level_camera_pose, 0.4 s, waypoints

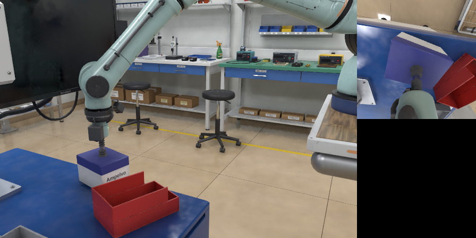R -199 314 742, 0 100 0, 99 0 -12, 0. Camera 395, 0 28 96, 100 1 0
R450579435500600500599500488000

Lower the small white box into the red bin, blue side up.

R453561431500600500599500512000
